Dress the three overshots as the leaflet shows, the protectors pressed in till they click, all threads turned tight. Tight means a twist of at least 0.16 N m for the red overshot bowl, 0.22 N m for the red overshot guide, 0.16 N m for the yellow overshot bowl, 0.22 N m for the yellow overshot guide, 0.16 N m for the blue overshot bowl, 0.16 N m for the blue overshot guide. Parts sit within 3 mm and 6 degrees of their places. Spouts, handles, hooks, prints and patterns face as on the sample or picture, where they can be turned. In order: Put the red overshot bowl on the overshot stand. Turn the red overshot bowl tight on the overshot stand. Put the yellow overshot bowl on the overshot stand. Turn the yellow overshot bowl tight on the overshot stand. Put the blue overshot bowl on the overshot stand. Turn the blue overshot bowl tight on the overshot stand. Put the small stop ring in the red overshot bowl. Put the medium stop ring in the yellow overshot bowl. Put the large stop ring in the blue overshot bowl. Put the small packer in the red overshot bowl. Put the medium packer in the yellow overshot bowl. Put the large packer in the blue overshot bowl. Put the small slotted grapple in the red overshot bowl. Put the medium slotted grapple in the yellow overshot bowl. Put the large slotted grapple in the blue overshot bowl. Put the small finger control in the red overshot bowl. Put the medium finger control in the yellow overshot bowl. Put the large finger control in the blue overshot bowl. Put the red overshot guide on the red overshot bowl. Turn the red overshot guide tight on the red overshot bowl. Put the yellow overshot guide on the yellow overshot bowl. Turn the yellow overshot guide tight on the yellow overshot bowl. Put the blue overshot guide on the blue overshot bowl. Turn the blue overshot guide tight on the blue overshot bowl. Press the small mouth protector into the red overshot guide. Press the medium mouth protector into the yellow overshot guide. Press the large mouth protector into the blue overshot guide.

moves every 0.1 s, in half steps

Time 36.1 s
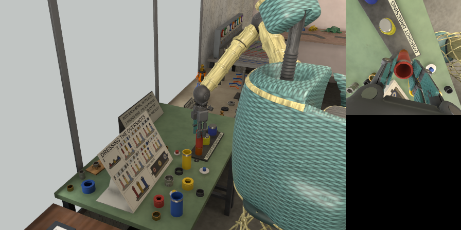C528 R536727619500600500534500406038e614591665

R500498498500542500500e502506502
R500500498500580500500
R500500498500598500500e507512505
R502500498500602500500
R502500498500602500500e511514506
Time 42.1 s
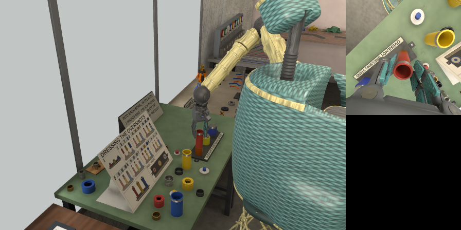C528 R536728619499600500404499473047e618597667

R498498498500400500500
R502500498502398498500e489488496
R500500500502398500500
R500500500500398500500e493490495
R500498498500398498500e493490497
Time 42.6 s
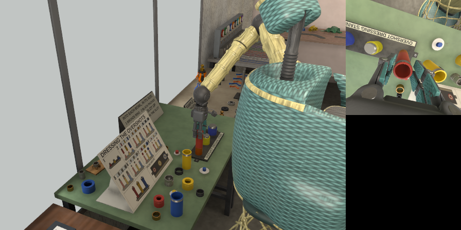C528 R536728619500600500466500406047e616593666

R500498498500400498500
R498498500500400500500e491486494
R500500500500410500500
R502500498500448500500e498496498
hold
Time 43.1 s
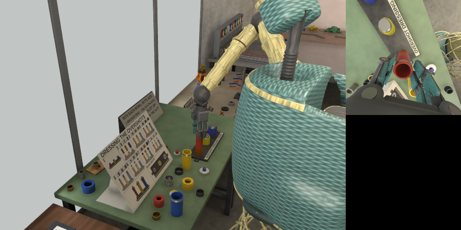C528 R536728619500600500535500406047e614590665

hold
R500500500500502500482
hold
hold
hold
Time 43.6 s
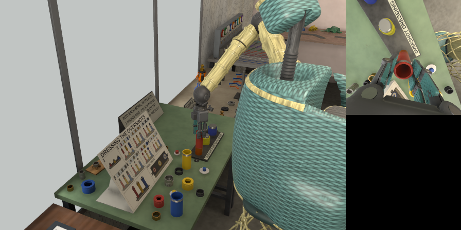C528 R536728619500600500534500406038e614590665

R500500498500512500500
R500500498500550500500e502506502
R500500498500584500500e507512505
R500500498500598500500
R500500498500602500500e509514506
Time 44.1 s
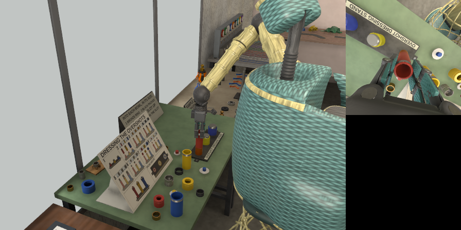C528 R536728619500600500473500404038e614592666

R499500496500602500500
R499500496500600502500e511516506
R499500496500602502500
R499500496498602502500e513516506
R500498498500466500500e502498500
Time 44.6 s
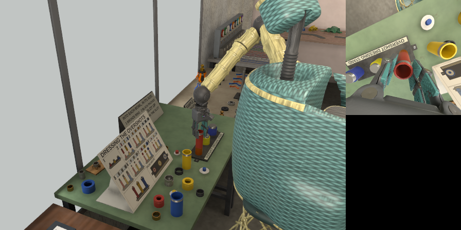C528 R536728619500600501410500457038e617595667

hold
hold
hold
hold
R500500498500514500500
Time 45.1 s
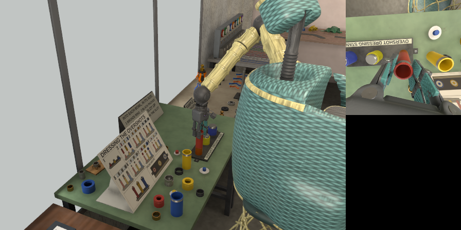C528 R536728619500600500429500429038e617595667

R500500498500528500500
R500500498500522500500
hold
hold
R500500498500510498500
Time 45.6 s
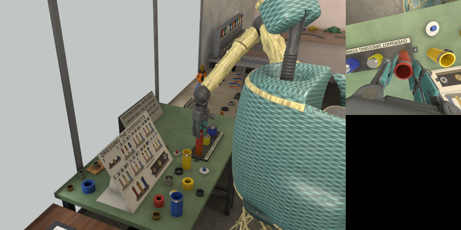C528 R536728619500600500421500439038e617595667

R500500498500516498500
R500500498500512500500
R500500498500506500500
hold
hold
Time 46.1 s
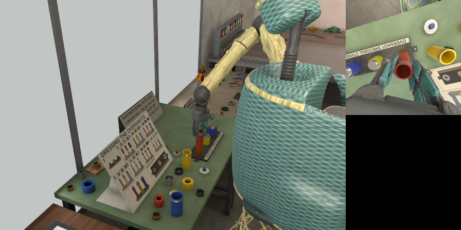C528 R536728619500600500417500444038e617595667

R500500498500502500512
hold
hold
hold
R498490500e508500500
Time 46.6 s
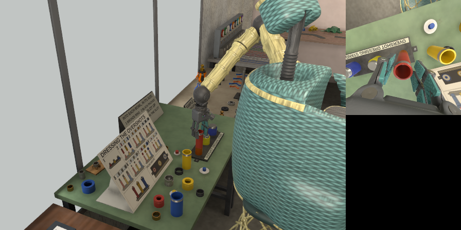C528 R536728619500600500417500445050e617595667

R498474500e514492497
R497452493500498500515e515476491
R488430478500492500500e512462488
R473438456500484498500e477464486
R457474433500476498500e424474484
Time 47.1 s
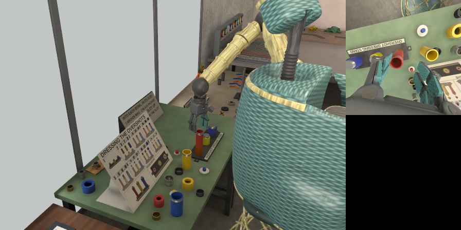C528 R532715613500600500422500438065e618588665

R446514421500470500500e385490483
R446540421500468500500e373508483
R454554429500468500500e379524484
R464564442498470500500e395536485
R476558458498476502500e423536490
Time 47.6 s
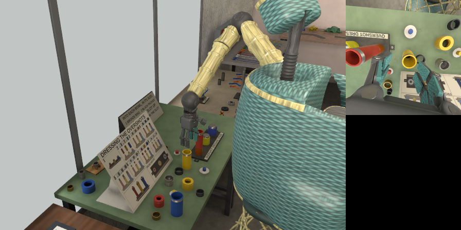C528 R520727595501600501442501419065e587590660

R485540474498486502500e454528494
R491522485500494500500e475516499
R497508494500498500500e492508500
Re500502500
hold
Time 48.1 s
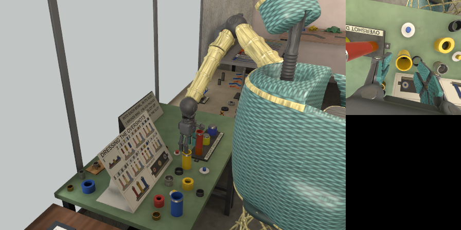C528 R519731592501600500446501416065e579594659

hold
hold
hold
R500500502
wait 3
R500512498
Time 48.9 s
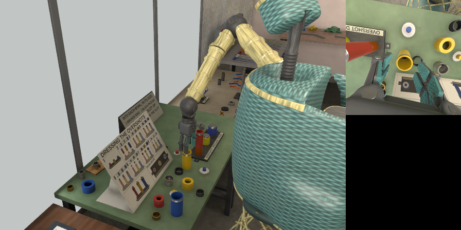C528 R519732593501600500446501416065e580594659

R500528498500500502500
R497540496
R495544497e481534506
R498538498
R500526500
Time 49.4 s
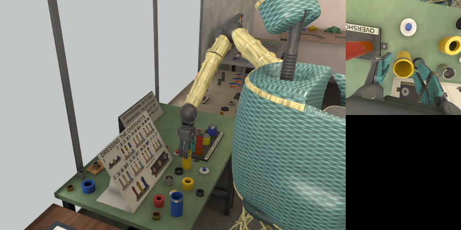C528 R518741592500600500446500416065e575601660

R500512498
R500504498
hold
R500500500500500500471
hold
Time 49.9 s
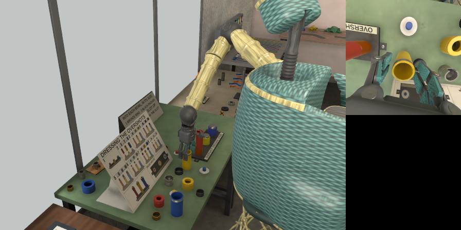C528 R518743592500600500446500416065e574603660

hold
hold
hold
hold
R500482500
